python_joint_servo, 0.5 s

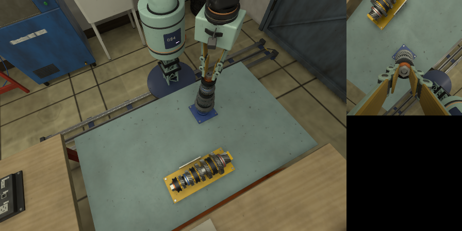R joints 7 24 118 0 38 -131, 655 -76 1079, 0 0 -100, -82 -57 0, 29. Torso joints 153. Camera 1006 -376 1618, -42 14 -90, 45 89 -7
arm.servo_j([0.121, 0.414, 2.058, 0.000, 0.671, -2.294])
arm.gripper.move(0.029)
torso.move(0.153)

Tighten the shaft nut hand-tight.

arm.servo_j([0.122, 0.413, 2.059, 0.001, 0.670, -1.587])
arm.gripper.move(0.018)
